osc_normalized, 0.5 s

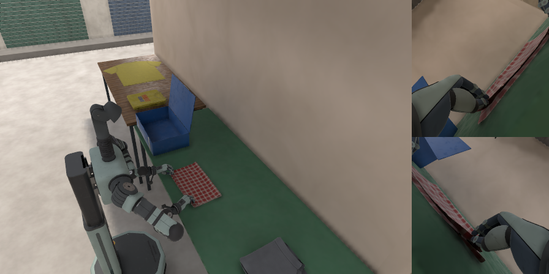R 444 -142 29, 69 23 -69, 65 22 72, 0, tips 13 35 104, 19 45 106, 3 44 105, -11 42 102. L 429 139 21, 71 -14 -69, -67 14 -73, 0, tips 11 -37 104, 18 -43 105, 3 -42 104, -11 -43 102. Base. Camera 18 -1154 1330, 37 71 -59, 89 -45 2

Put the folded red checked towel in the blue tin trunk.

[-0.003, 0.000, 0.002, 0.000, 0.000, 0.000, 0.85, -0.003, -0.016, -0.001, -0.007, 0.013, 0.001, -0.002, 0.013, -0.003, 0.000, 0.026, -0.004, 0.000, 0.000, 0.000, 0.000, 0.000, 0.000, 0.82, 0.000, 0.022, 0.002, 0.003, -0.022, -0.004, 0.000, -0.014, -0.004, 0.000, -0.032, -0.003, 0.000, 0.000, 0.000]
